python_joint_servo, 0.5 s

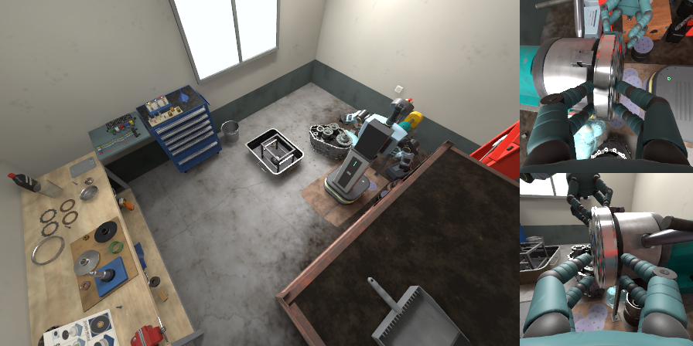R joints 9 18 -18 52 118 -76 -33, 424 -100 626, 20 98 -5, 98 -20 2, 39, tips 19 -28 131, 19 27 131, -19 28 131, -19 -28 131. L joints 20 40 -47 109 57 -59 48, 425 53 690, 21 -56 -80, -98 -13 -16, 25, tips 19 19 130, 19 -21 131, -19 -22 131, -19 19 130. Torso joints 584. Base. Camera -1518 -357 2365, 29 45 -84, 79 -60 -5
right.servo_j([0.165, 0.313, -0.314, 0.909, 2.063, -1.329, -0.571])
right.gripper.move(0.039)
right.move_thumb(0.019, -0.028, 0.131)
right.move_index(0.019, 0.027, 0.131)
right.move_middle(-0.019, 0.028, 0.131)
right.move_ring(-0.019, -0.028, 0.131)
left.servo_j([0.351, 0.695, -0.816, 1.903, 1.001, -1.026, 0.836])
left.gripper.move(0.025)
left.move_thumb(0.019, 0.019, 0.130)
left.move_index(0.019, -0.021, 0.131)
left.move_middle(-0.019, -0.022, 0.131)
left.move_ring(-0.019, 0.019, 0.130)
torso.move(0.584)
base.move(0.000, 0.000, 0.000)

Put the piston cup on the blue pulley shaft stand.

right.servo_j([0.172, 0.282, -0.325, 0.911, 2.046, -1.298, -0.561])
right.gripper.move(0.013)
right.move_thumb(0.019, -0.013, 0.128)
right.move_index(0.019, 0.009, 0.126)
right.move_middle(-0.019, 0.009, 0.126)
right.move_ring(-0.019, -0.008, 0.127)
left.servo_j([0.348, 0.697, -0.814, 1.908, 0.994, -1.021, 0.841])
left.gripper.move(0.010)
left.move_thumb(0.019, -0.002, 0.121)
left.move_index(0.019, 0.014, 0.112)
left.move_middle(-0.019, 0.014, 0.112)
left.move_ring(-0.019, -0.013, 0.112)
